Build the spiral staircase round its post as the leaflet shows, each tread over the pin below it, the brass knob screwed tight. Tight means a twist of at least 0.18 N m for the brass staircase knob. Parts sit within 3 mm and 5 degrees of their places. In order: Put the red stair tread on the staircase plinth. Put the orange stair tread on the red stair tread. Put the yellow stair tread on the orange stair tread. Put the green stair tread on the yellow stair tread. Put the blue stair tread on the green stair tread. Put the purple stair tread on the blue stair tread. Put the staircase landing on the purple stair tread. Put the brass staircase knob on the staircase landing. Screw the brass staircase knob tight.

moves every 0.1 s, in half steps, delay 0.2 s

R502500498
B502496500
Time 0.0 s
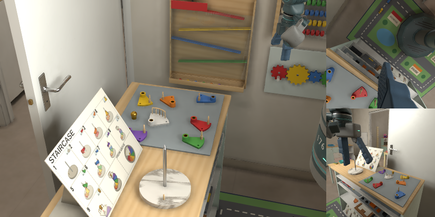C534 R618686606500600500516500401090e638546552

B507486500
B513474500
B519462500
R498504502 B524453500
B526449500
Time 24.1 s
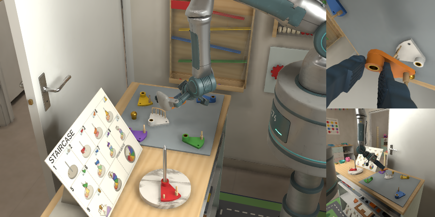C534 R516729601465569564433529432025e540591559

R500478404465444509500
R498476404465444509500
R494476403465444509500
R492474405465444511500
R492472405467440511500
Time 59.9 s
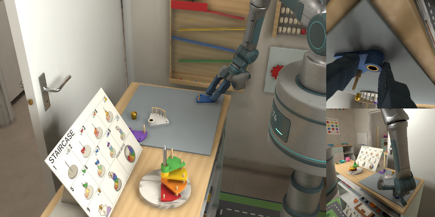C534 R557757646442577475540500408027e603618632

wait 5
R500500498
hold
hold
hold
R500478498
R499452494
R492432475500506500500
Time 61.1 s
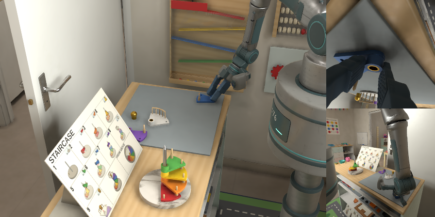C534 R557757646442577475540500408025e603618632

R480426454498512500500
R466438427498518502500
R456456406500524502500
R453466394500528502500
R453468392498528500500
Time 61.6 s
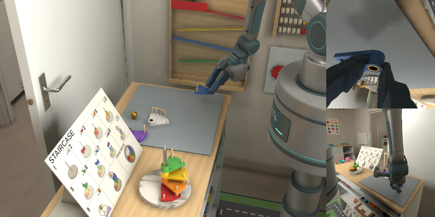C534 R553741636440577480532500405025e599599627

R453470394498530500500
R453470394498530502500
R455470394500530502500
R457470394500528502500
R457470394500528500500
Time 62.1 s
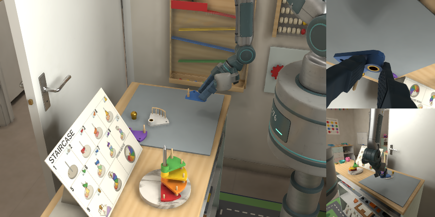C534 R539732607437577496504499400025e578588612

R456470396500530500500
R454470396500530502500
R454470396500530502500
R457470394502530502500
R457470394502528500500
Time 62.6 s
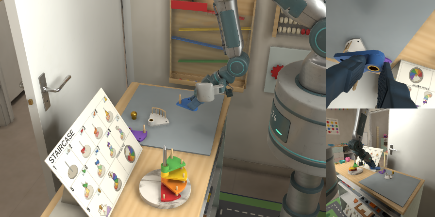C534 R526723578438577514476498403025e552581577

R454468396502528500500
R454468396500530502500
R457470394500530502500
R454470396502528500500
R454468396502528500500
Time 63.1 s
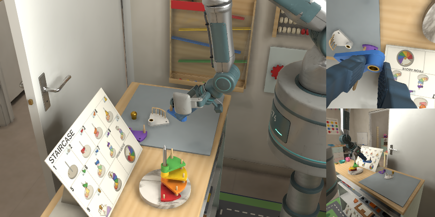C534 R513714549444577531450498414025e548571529

R456470396500530502500
R460472402498528502500
R465478413498524502500
R475490438500518502500
R485504463500512500500
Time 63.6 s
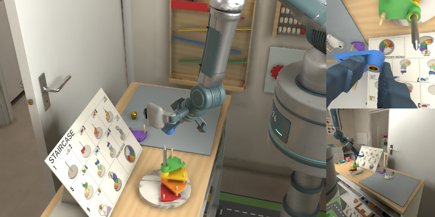C534 R501706520454577545428497430025e557567502

R495506486
R500502498
R502500502
hold
hold
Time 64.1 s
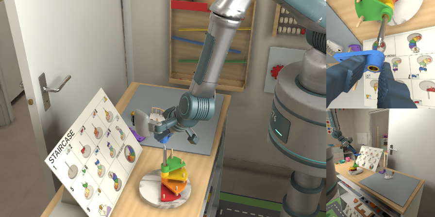C534 R497705509458577548422497437025e558569496

hold
R502502504
R501502506
hold
hold
hold
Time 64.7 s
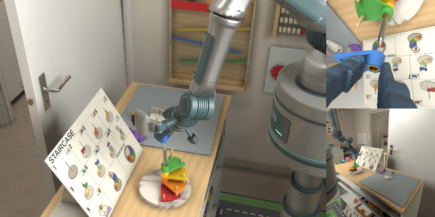C534 R497705510458577548422497437025e558569496

R506510497
R509520491
R507526491
R504528496
R504528500
R504530502
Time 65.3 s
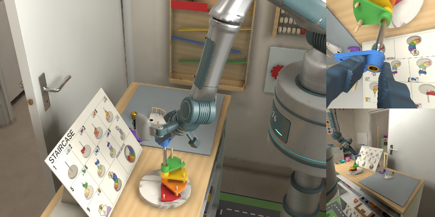C534 R498709508458577549422497437025e557572494

R502536502
R502542502
R502542502
R502536502
R502520502
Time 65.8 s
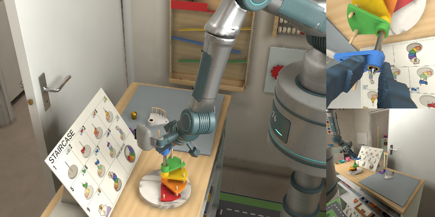C534 R498718508458577548422497437025e553579492

hold
hold
R502510502504500500500
R502520502506500500500
R502520502
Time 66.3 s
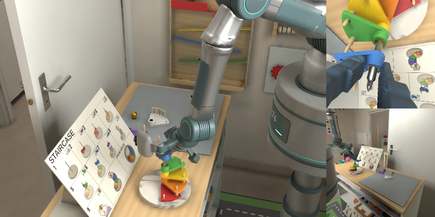C534 R498723508458577548422497437025e551583491

R502512502
R502506504500502500500
R502504504500506500500
R502504504500510500500
R504506504500512500500
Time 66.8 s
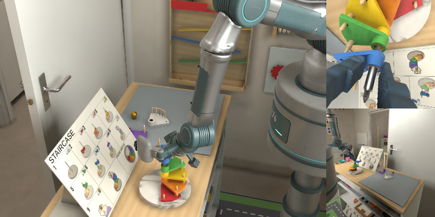C534 R498726508459575551422499438025e550587489

R504506504500510500500
R502504504500508500500
R504504504500508502500
R504506504500506502500
R502510502498502500500
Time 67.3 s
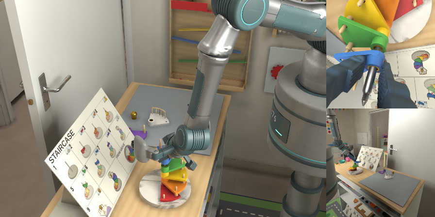C534 R498727508464576555416499446025e549590488

R502514502496496500500
R502512502496490502500
R502510500498488504500
R502506500498492502500
R502504500500496500500
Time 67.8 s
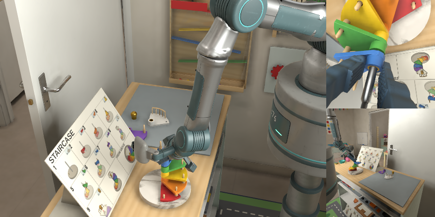C534 R498729508462576552417497444025e549590489

hold
hold
R502502502500500500521
hold
hold
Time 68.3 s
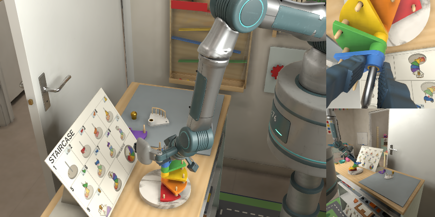C534 R498730508459576551420497441025e549591489

hold
hold
hold
R507486489
R516470475
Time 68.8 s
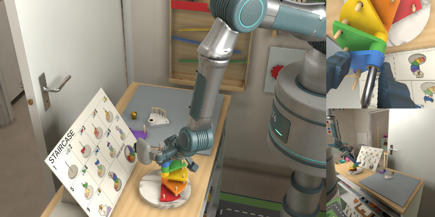C534 R498730508460576551420497441046e549591489

R539456465
R559452471500496500500
R575468510500492500500
R584492557500490500500
R577510589500486500500
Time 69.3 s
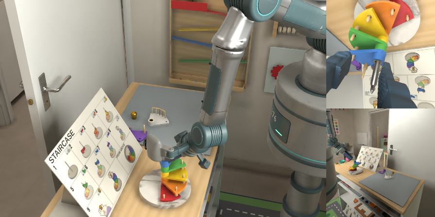C534 R510720503458576549421496438046e557580485

R564518604502484498500
R545524612502482498500
R525530614500480498500
R499532612500478500500
R475532606500476500500
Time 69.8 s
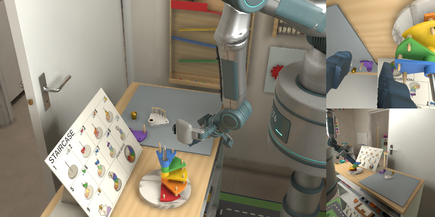C534 R524724528452576544431497428046e551580494

R456530597500476500500
R442530590502476500500
R431528583502478500500
R423526576500480500500
R422524568500480500500
